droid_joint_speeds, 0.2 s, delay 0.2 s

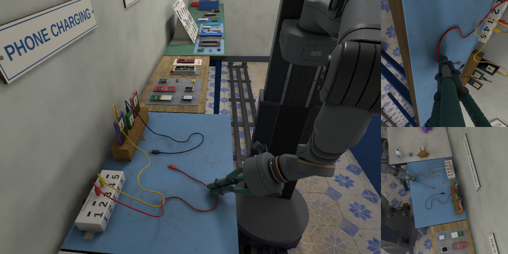R joints -6 19 95 110 83 -67 -101, 402 -258 20, -8 -76 -64, 83 -41 38, 4. Torso joints 919. Base. Camera 837 -206 588, -77 -20 -61, -23 97 -3

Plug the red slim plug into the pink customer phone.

[0.00, 0.00, 0.00, 0.00, 0.00, 0.00, 0.00, 1.00, 0.000, 0.000, 0.000, 0.00]
